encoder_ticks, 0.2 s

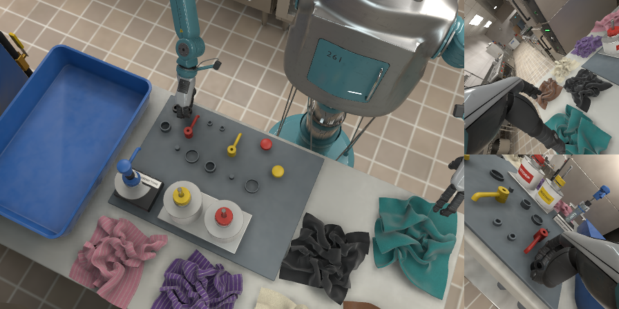R joints 54 95 -99 120 13 -23 74, 318 -422 927, 0 0 -100, 100 9 0, 19, tips 15 31 124, 24 65 125, 7 65 125. L joints 85 80 -54 134 79 -89 52, 381 318 1243, 0 0 -100, -100 0 0, 96, tips 15 12 123, 21 -106 124, 4 -106 125. Torso joints 424. Base. Camera 868 -6 2198, -34 -16 -93, -43 90 0
2662,3124,919,3418,2193,1786,2885,19,15,31,124,24,65,125,7,65,125,3015,2961,1435,3575,2949,1038,2637,96,15,12,123,21,-106,124,4,-106,125,424,0,0,2048

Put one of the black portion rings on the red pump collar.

2660,3144,950,3443,2258,1774,2828,5,16,37,122,23,60,124,6,61,124,3015,2962,1435,3575,2950,1038,2637,96,15,12,123,21,-106,124,4,-106,125,424,0,0,2048
